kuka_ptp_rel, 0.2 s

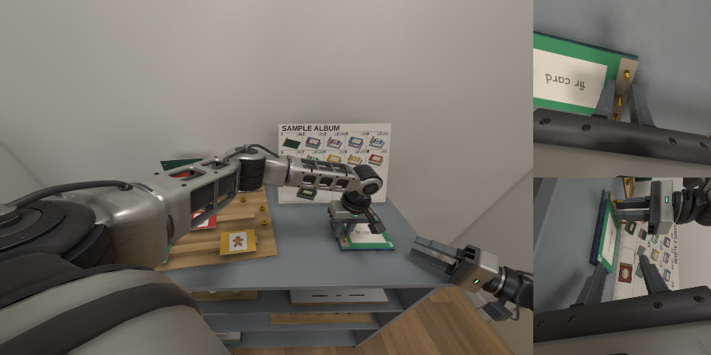R joints 73 25 -125 39 27 70 132, 567 -103 68, 11 98 -19, -17 20 96, 50. L joints 73 16 -88 67 76 -81 90, 521 76 30, 0 0 -100, -63 78 0, 21. Torso joints 467. Base. Camera 108 53 504, 63 49 -60, 62 -79 0

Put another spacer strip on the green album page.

L: PTP_REL {A1 -0.16, A2 -0.01, A3 -0.04, A4 -0.07, A5 -0.11, A6 0.15, A7 -0.03}
L: GRIP(17.2)
